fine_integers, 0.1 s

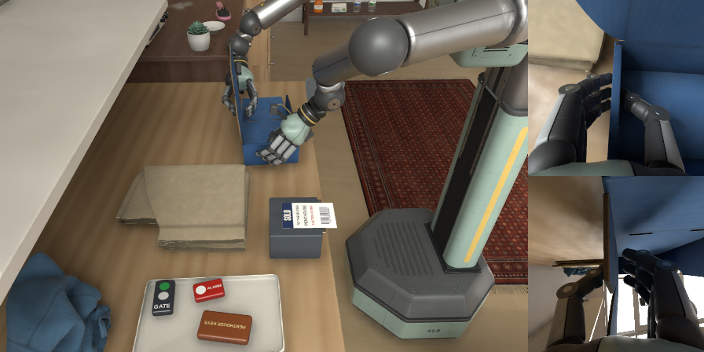R 676 -48 51, -5 84 -54, -100 -7 -1, 19, tips 0 -19 145, 23 18 147, 0 18 147, -23 18 146. L 601 157 35, 70 6 -71, 6 -100 -2, 4, tips 0 10 143, 23 -12 146, 0 -11 146, -23 -11 145. Base. Camera 601 1086 721, 0 -77 -64, -100 1 -1
67564,-4827,5108,-16837,15646,9046,1896,0,-1866,14460,2303,1811,14654,0,1800,14661,-2303,1788,14629,60116,15665,3548,-28677,-795,-11714,369,0,1008,14297,2303,-1178,14554,0,-1131,14553,-2303,-1084,14509,0,0,0

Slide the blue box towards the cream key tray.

67588,-4823,5065,-16841,15657,9058,2391,0,-2056,14505,2303,1948,14681,0,2031,14648,-2303,1912,14634,60104,15712,3262,-28687,-774,-11668,5,0,-922,13221,2303,-33,14066,0,-38,14081,-2303,25,14044,-5,-8,-4
